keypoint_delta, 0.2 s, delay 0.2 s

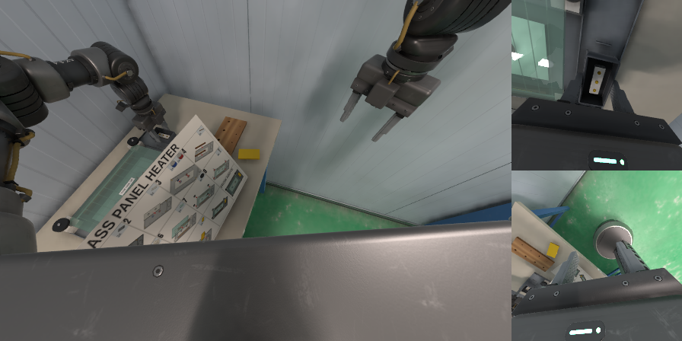R 235 280 275, 0 100 0, 68 0 -74, 70. L -387 540 481, 0 100 0, 31 0 95, 49. Base. Camera 1452, 0 87 49, 100 0 0

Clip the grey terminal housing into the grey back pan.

R500500500 L492516503497500490503500508 B500500500
